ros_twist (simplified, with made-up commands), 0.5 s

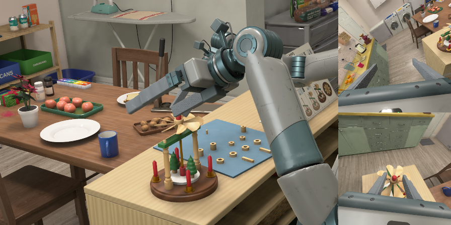R 707 12 267, 38 59 -71, 84 -54 1, 56. L 460 554 491, 86 1 -52, -21 -91 -36, 128. Base. Camera -105 1473 876, 47 -81 -35, -88 -47 -9

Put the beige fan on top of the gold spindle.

right_twist: {linear: {x: -0.076, y: -0.121, z: 0.086}, angular: {x: 0.00, y: 0.00, z: 0.00}}
right_gripper: {position: 0.090}
left_twist: {linear: {x: 0.000, y: 0.000, z: 0.000}, angular: {x: 0.00, y: 0.00, z: 0.00}}
left_gripper: {position: 0.128}
cmd_vel: {linear: {x: 0.000, y: 0.000}, angular: {z: 0.000}}
